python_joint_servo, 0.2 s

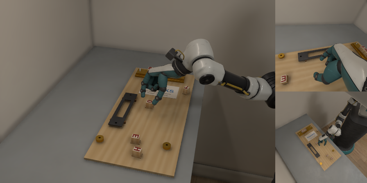R joints 13 13 107 -12 -82 74, 519 -358 105, 41 18 -89, 41 -91 0, 25, tips 15 19 124, 15 75 125, 6 43 74, -10 40 66, -21 39 59. Torso joints 369. Base. Camera 785 439 654, -23 -81 -53, -96 27 1
arm.servo_j([0.233, 0.234, 1.864, -0.209, -1.432, 1.297])
arm.gripper.move(0.025)
arm.move_thumb(0.015, 0.019, 0.124)
arm.move_index(0.015, 0.075, 0.125)
arm.move_middle(0.006, 0.043, 0.074)
arm.move_ring(-0.010, 0.040, 0.066)
arm.move_little(-0.021, 0.039, 0.059)
torso.move(0.369)
base.move(0.000, 0.000, 0.000)

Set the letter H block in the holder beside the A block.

arm.servo_j([0.282, 0.124, 1.803, -0.204, -1.355, 1.126])
arm.move_thumb(0.015, 0.018, 0.124)
arm.move_index(0.015, 0.074, 0.125)
